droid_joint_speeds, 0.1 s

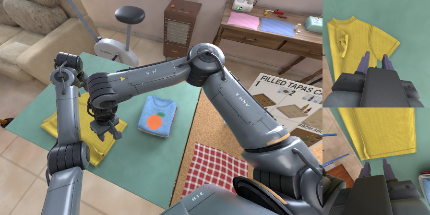R joints 96 5 -93 91 -62 14 155, 422 151 906, -11 42 -90, 39 -81 -43, 38. L joints 63 0 -20 48 -13 -105 46, 722 209 901, 14 35 -93, 42 -87 -26, 39. Torso joints 298. Camera 215 -28 1409, 38 -20 -90, -46 -89 0

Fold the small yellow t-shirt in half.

[0.00, 0.00, 0.00, -0.01, 0.00, 0.00, 0.00, 0.60, 0.01, 0.00, 0.00, -0.01, 0.00, 0.01, 0.00, 0.59, 0.000]
